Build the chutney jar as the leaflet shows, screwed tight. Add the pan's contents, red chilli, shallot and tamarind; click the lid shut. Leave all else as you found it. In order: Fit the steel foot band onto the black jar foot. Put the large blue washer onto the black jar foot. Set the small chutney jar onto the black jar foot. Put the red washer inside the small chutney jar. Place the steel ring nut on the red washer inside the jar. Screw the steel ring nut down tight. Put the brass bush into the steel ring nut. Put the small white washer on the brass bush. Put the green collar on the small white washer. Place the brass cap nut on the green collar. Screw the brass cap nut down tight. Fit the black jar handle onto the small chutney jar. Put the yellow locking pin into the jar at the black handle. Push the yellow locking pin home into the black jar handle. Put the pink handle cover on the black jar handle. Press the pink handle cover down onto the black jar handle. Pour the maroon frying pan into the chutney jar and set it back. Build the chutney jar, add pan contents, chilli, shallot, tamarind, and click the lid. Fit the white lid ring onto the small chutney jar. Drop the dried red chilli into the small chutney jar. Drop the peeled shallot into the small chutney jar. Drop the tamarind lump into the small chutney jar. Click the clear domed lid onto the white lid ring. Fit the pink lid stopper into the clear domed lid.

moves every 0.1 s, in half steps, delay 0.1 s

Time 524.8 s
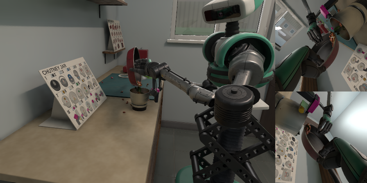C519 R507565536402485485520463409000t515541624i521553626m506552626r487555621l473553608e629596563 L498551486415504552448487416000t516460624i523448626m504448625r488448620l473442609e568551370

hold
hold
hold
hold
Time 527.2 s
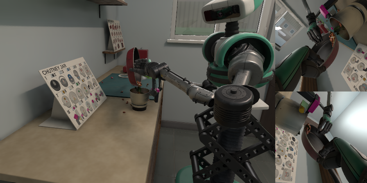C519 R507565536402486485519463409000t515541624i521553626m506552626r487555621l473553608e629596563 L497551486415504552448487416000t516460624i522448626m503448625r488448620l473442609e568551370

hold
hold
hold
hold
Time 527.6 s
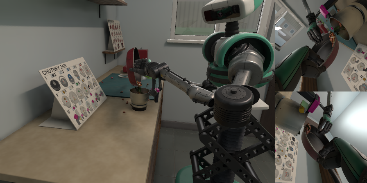C519 R507565536402486485519463409000t515541624i521553626m506552626r487555621l473553608e629596563 L497551486415504552448487416000t516460624i522448626m503448625r488448620l473442609e568551370

Rt504538479r501495498
hold
hold
hold
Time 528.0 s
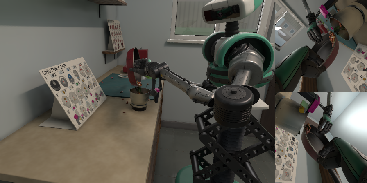C519 R507565536402486485519463409000t515541624i521552626m506552626r487555621l473553608e629596563 L497551486415504552448487416000t516460624i522448626m503448625r488448620l473442609e568551370

hold
hold
hold
hold
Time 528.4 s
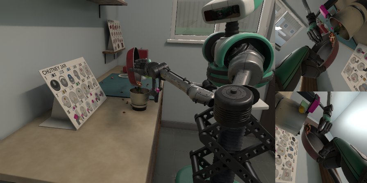C519 R507565536402486485519463409000t515541624i521552626m506552626r487555621l473553608e629596563 L497551486415504552448487416000t516460624i522448626m503448625r488448620l473442609e568551370

hold
Lt503464480r501502499
hold
hold
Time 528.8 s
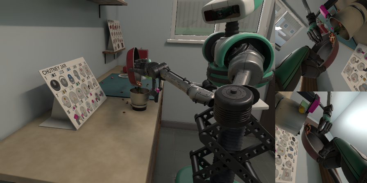C519 R507565536402486485519463409000t515541624i521552626m506552626r487555621l473553608e629596563 L497551486415504552448487416000t516460624i522448626m503448625r489448620l473442609e568551370

hold
Lr500501500
hold
hold
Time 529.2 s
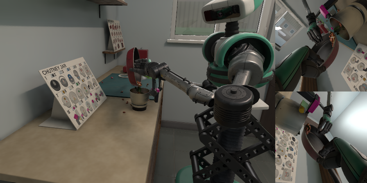C519 R507565536402486485519463409000t515541624i521552626m506552626r487555621l473553608e629596563 L497551486415504552448487416000t516460624i522448626m503448625r489447620l473442609e568551370

hold
hold
hold
hold
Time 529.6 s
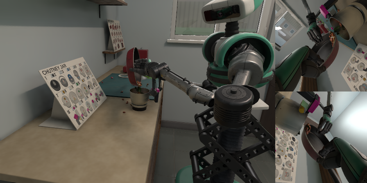C519 R507565536402486485519463409000t515541624i521552626m506552626r487555621l473553608e629596563 L497551486415504552448487416000t516460624i522448626m503448625r489447620l473442609e568551370

hold
R488494497500500504500 L490500497502500502500
R481494493502502506500 L485500491504498504500
R513494489502502506500 L517502487504498506500
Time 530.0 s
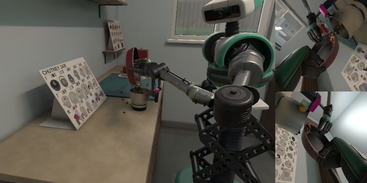C519 R505564535402484485520464409000t515541624i521552626m506552626r487555621l473553608e628596562 L496551486415503552448488415000t516460624i522448626m503448625r489447620l473442609e568551370

R543494486502500506500e536508471 L547500486502500506500
R510492497503500508500 L514498497503500508500
R460494507501500508500 L466498507503500508500
R486498501501500508500 L490502501502500506500
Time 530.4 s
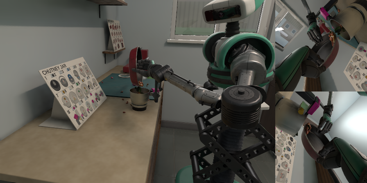C519 R507563534403480485521467408000t515541624i521552626m506552626r487555621l473553608e630597558 L499550484414498552449487415000t516460624i522448626m503448625r489447620l473442609e572550368

R539500491502500506500 L543504490502500506500
R522492494503500508500 L524498494503500508500
R468488505503500508500 L470496504501500508500e484536525
R468496505 L470502506500500504500
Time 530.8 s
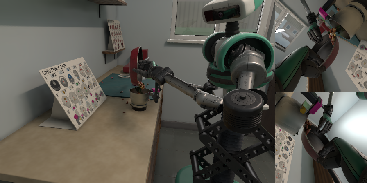C519 R508562534404475484523469408000t515541624i521552626m506552626r487555621l473553608e629598556 L500550484415492552449486415000t516460624i522448626m503448625r489447620l473442609e574553368

R506502498 L508504499
R528498494 L528500496
Rt505539478i499478489m499491495r501495498 L524494496
hold
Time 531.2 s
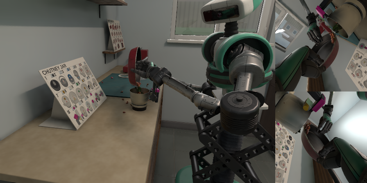C519 R507563534404475484523470407000t515541624i521552626m506552626r487555621l473553608e627598556 L500551484415492552450486415000t516460624i522448626m503448625r489447620l473442609e574555369

hold
hold
Ri499479490m501490495
hold
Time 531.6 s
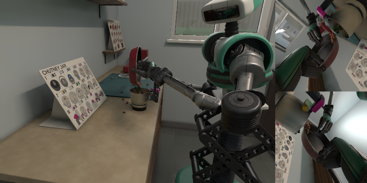C519 R507563534404475484523470407000t515541624i520552626m504552625r487555621l473553608e627598556 L500551484415492552450486415000t516460624i522448626m503448625r489447620l473442609e574555368

hold
Ri498478489
hold
L500500500
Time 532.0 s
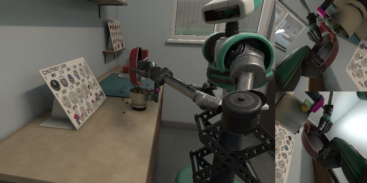C519 R507563534404475484523470407000t516540624i521552626m505552626r487555621l473553608e627598556 L500551484415492552450486415000t516460624i522448626m503448625r489447620l473442609e574555368

hold
hold
hold
hold
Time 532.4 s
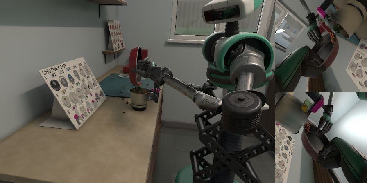C519 R507563534404475484523470407000t516540624i520552626m505552626r487555621l473553608e627598556 L500551484415492552450486415000t516460624i522448626m503448625r489447620l473442609e574555368

hold
hold
hold
Li496521490r500502499
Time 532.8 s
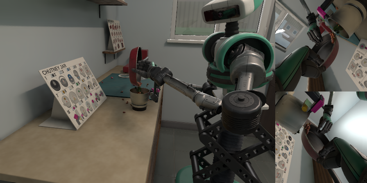C519 R507563534404475484523470407000t516540624i520552626m505552626r487555621l473553608e627598556 L500551484415492552450486415000t516460624i522448626m503448625r489447620l473442609e574555368

hold
hold
hold
hold
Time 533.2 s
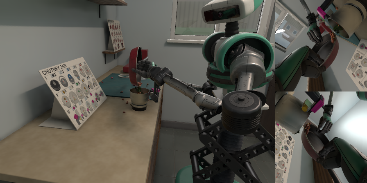C519 R507563534404475484523470407000t516540624i520552626m505552626r487555621l473553608e627598556 L500551484415492552450486415000t516460624i523448626m503448625r489447620l473442609e574555368

hold
hold
hold
hold
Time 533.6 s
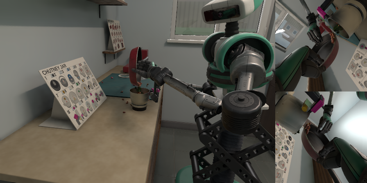C519 R507563534404475484523470407000t516540624i520552626m505552626r487555621l473553608e627598556 L500551484415492552450486415000t516460624i523448626m503448625r489447620l473442609e574555368

hold
hold
hold
hold
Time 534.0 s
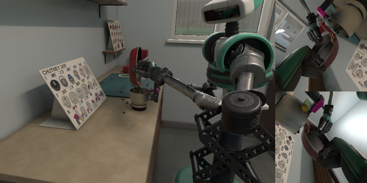C519 R507563534404475484523470407000t516540624i520552626m505552626r487555621l473553608e627598556 L500551484415492552450486415000t516460624i523448626m503448625r489447620l473442609e574555368

hold
hold
Ri499479490
hold
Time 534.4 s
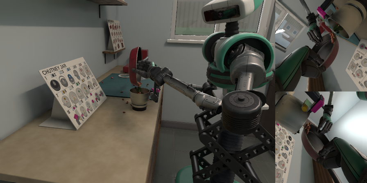C519 R507563534404475484523470407000t516540624i520552626m505552626r487555621l473553608e627598556 L500551484415492552450486415000t516460624i523448626m503448625r489447620l473442609e574555368

hold
hold
hold
hold
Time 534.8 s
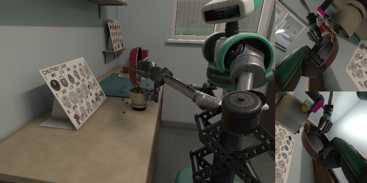C519 R507563534404475484523470407000t516541624i520552626m505552626r487555621l473553608e627598556 L500551484415492552450486415000t516460624i523448626m503448625r489447620l473442609e574555368

hold
hold
hold
hold
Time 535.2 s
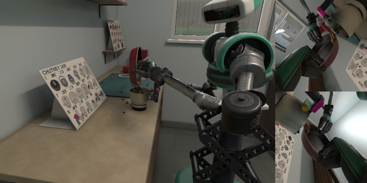C519 R507563534404475484523470407000t516541624i520552626m505552626r487555621l473553608e627598556 L500551484415492552450486415000t516460624i523448626m503448625r489447620l473442609e574555368

hold
hold
hold
hold
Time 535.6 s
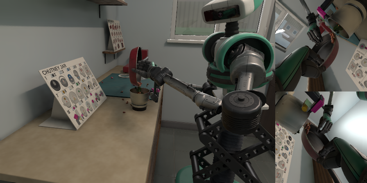C519 R507563534404475484523470407000t516541624i520552626m505552626r487555621l473553608e627598556 L500551484415492552450486415000t516460624i523448626m503448625r489447620l473442609e574555368

hold
hold
hold
hold
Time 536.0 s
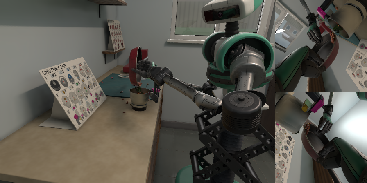C519 R507563534404475484523470407000t516541624i520552626m505552626r487555621l473553608e627598556 L500551484415492552450486415000t516460624i523448626m503448625r489447620l473442609e574555368

hold
hold
hold
hold
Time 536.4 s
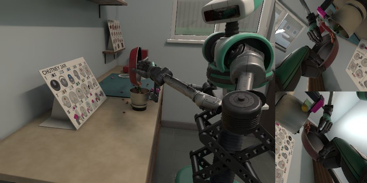C519 R507563534404475484523470407000t516541624i520552626m505552626r487555621l473553608e627598556 L500551484415492552450486415000t516460624i523448626m503448625r489447620l473442609e574555368

hold
hold
hold
R496498494500500504500 L496500496502498502500
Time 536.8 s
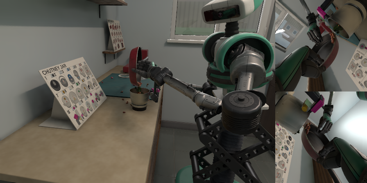C519 R507563534404475484523470407000t516541624i520552626m505552626r487555621l473553608e627598556 L500551484415492552450486415000t516460624i523448626m503448625r489447620l473442609e574555368

R495496490502500506500 L495502492502498504500
R523496486503500508500 L527504486505500508500
R549494486505500510500e540504473 L553506484505500510500
R512494495505500512500e495508464 L516506495507500509500
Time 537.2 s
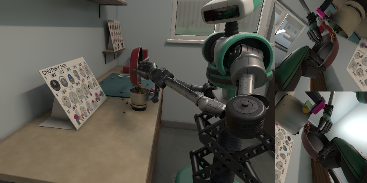C519 R510563532405472484524473407000t516541624i520552626m505552626r487555621l473553608e628598554 L503552482415488551450486414000t516460624i523448626m503448625r489447620l473442609e578558368

R462492503505500512500e440510455 L466504505507500511500e508584552
R488496499505500510500e468510432 L492506501507500509500e538584547
R543498488505500510500e517506408 L545510490505500510500e581566530
R523492492507502511500e478500405 L525504492505500510500e551556536
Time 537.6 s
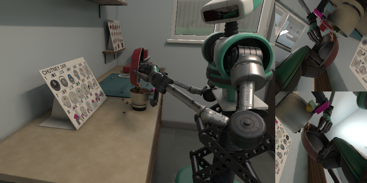C519 R510563532408466482526478406000t515540624i520552626m505552626r487555621l473553608e625600545 L503553481416480551451487414000t516460624i523448626m503448625r489447620l473442609e585572374

R466488503507502511500e410490407 L472498502505500510500e499556560
R466494503e435490439 L470502506502500506500e498542548
R506502496e504498476 L508506499e525518514
R528498494 L530498498e526502494
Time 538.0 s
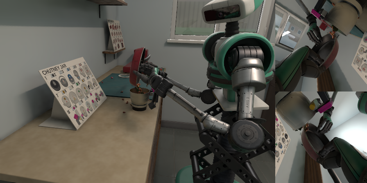C519 R508561532409462482526483405000t515541624i520552626m505552626r487555621l473553608e616599527 L502553480418474550452486413000t516460624i523448626m503448625r489447620l473442609e591583384

L524494498e509498493
Le502498498
hold
hold
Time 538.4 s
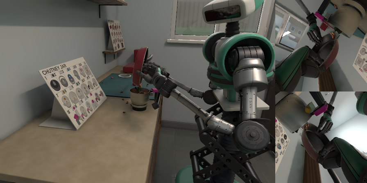C519 R512561531409462482526484405000t516541624i520552626m505552626r487555621l473553608e619599527 L506553480418473550452486413000t516460624i523448626m503448625r489447620l473442609e594584383

R502498498
hold
hold
hold
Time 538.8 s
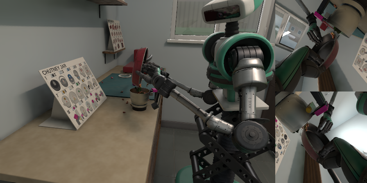C519 R511561531409462482526483405000t516541624i520552626m505552626r487555621l473553608e619599527 L505553480418473550452486413000t516460624i523448626m503448625r489447620l473442609e594584383

hold
hold
hold
hold
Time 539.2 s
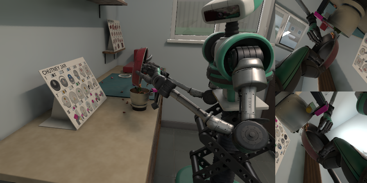C519 R511561531409462482526483405000t516541624i520552626m505552626r487555621l473553608e619599527 L505553480418473550452486413000t516460624i523448626m503448625r489447620l473442609e594584383

hold
hold
hold
hold
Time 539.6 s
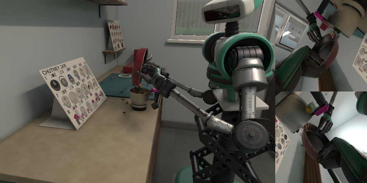C519 R511561531409462482526483405000t516541624i520552626m505552626r487555621l473553608e619599527 L505553480418473550452486413000t516460624i523448626m503448625r489447620l473442609e594584383

hold
hold
hold
hold
